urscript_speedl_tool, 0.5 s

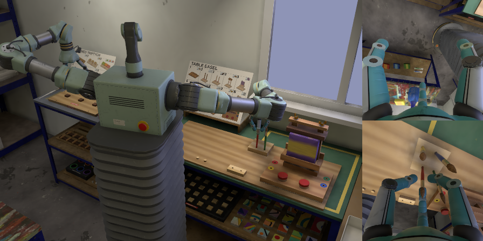R 375 987 1582, 0 100 0, 74 0 -67, 26, tips 0 -21 147, 18 10 147, -18 10 147. L -562 690 1646, 0 100 0, 99 0 17, 142, tips 0 82 147, 71 -41 147, -71 -41 147. Base. Camera 1131, -1 50 86, 100 3 0

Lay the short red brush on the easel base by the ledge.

speedl(in_tool([0.001, 0.001, 0.000, 0.00, 0.00, 0.00]), a=5) # right
rq_move(242) # right
set_thumb([0.000, 0.022, 0.000]) # right
set_index([-0.017, -0.010, -0.001]) # right
set_middle([0.018, -0.011, -0.001]) # right
speedl(in_tool([0.000, 0.000, 0.000, 0.00, 0.00, 0.00]), a=5) # left
rq_move(0) # left
set_thumb([0.000, 0.000, 0.000]) # left
set_index([0.000, 0.000, 0.000]) # left
set_middle([0.000, 0.000, 0.000]) # left
set_base([0.000, 0.000, 0.000])
